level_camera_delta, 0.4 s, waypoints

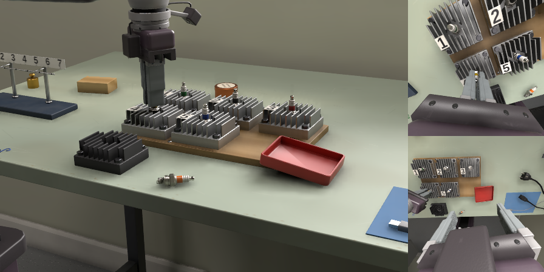R 117 103 917, 0 100 0, 94 0 -34, 94. L -95 308 1028, 0 100 0, 46 0 -89, 9. Camera 379, -1 35 94, 100 3 0

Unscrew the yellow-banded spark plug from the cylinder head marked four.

R500500500500500500500 L500499500501500500512
